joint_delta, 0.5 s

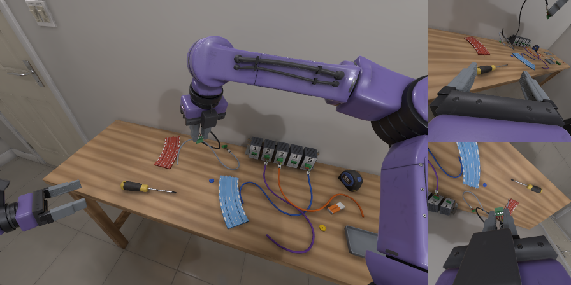R joints 128 34 75 97 -37 -99 -97, 513 -87 1101, 24 10 -97, -15 99 7, 19. L joints 137 65 10 98 46 -62 81, 529 280 942, 38 -90 -22, -89 -42 19, 94. Torso joints 693. Base. Camera 131 -22 1416, 72 -20 -67, -27 -96 0

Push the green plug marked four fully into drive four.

R511503500506499503514481 L501500499501500501500500 B500500500
